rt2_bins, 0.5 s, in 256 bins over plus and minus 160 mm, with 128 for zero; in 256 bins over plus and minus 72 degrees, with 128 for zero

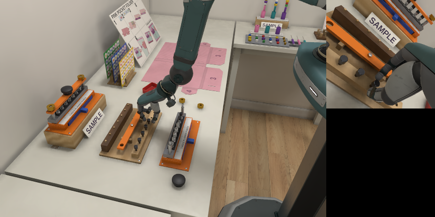R 581 -109 850, 0 0 -100, 97 -23 0, 9, tips 15 29 124, 16 63 126, 6 44 74. Base. Camera 469 657 1486, 6 -79 -60, -100 -8 0

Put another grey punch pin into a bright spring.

0 128 128 128 128 128 128 255 128 131 128 129 122 128 128 128 128 128 128 128
